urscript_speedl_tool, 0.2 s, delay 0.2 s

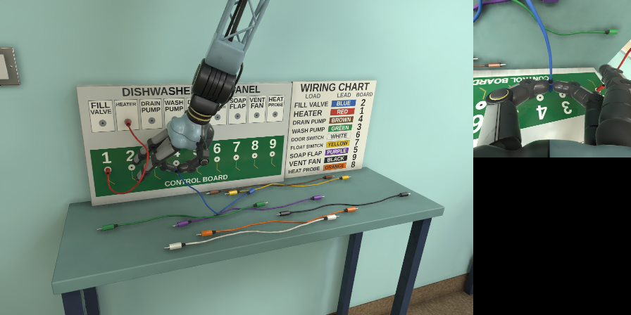R -156 336 820, -39 89 26, -85 -24 -46, 5, tips 0 -17 159, 30 95 176, 0 11 161, -30 95 176. Camera 450, 1 34 94, 100 -3 0

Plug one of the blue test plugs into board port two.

speedl(in_tool([-0.028, 0.162, 0.072, 0.00, 0.00, 0.00]), a=5)
rq_move(255)
set_thumb([0.000, 0.000, 0.000])
set_index([0.000, 0.000, 0.000])
set_middle([0.000, 0.000, 0.000])
set_ring([0.000, 0.000, 0.000])
